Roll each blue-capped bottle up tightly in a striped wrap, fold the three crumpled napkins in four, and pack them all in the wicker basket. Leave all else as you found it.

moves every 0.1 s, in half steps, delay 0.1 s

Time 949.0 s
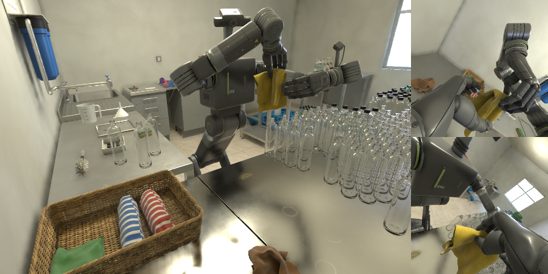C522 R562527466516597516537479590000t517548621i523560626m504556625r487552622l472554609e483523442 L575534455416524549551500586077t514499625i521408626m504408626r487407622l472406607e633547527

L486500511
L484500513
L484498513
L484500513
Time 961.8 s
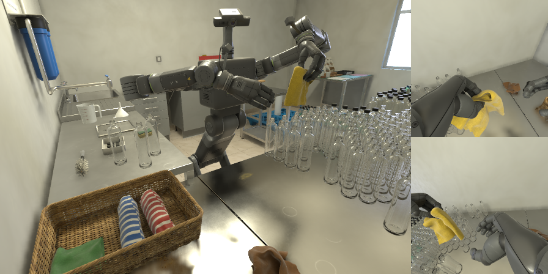C522 R550541440571553547555500417040t515519624i521574626m504574625r487575622l473578609e430532463 L588527454461589476447500585000t517453621i521440626m504442624r487446622l472444609e643502548

hold
hold
hold
R503496504
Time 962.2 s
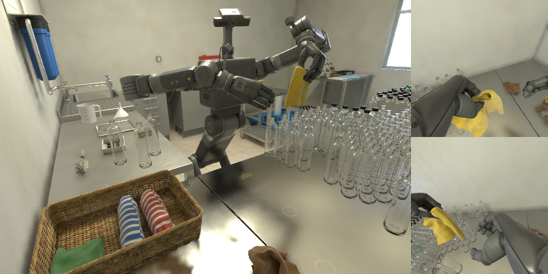C522 R550541440571553547555500417040t515519624i521574626m504574625r487575622l473578609e430532463 L588527454461589476448500585000t515453621i519440626m504443624r487447622l472445609e643502548

hold
hold
R501498504
hold
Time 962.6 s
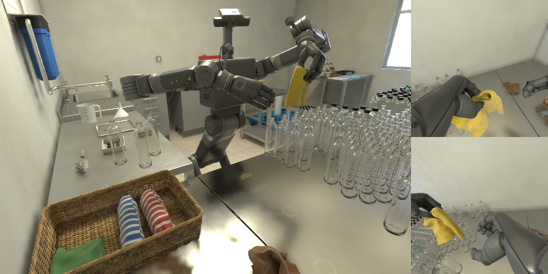C522 R551541440571553547555500417040t515519624i521574626m504574625r487575622l473578609e430532463 L588527454461589476448500585000t515453621i519440626m504443624r487447622l472445609e643502548

hold
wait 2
R505494505501502496500t500499500i500501500m500501500
R509490506503504493500r500501500
R514486507506508489500
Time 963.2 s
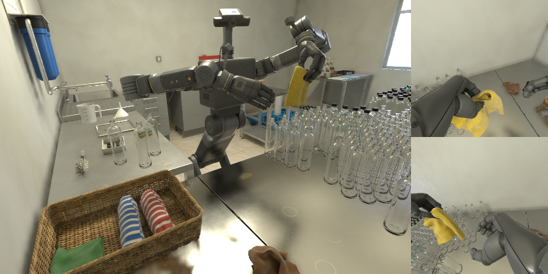C522 R551541440571552547555500416041t515519624i521575626m504575625r487575622l473578609e430532463 L588527454461589476448500585000t515453621i519440626m504443624r487447622l472445609e643502548

R520482508507510486500t501499500i500501500m500501500l500501500
R524482509511514482500
R529480511511514482500t500499500i500501500m500501500r500501500l500501500
R531482512511514482500e511492492 Le500500500
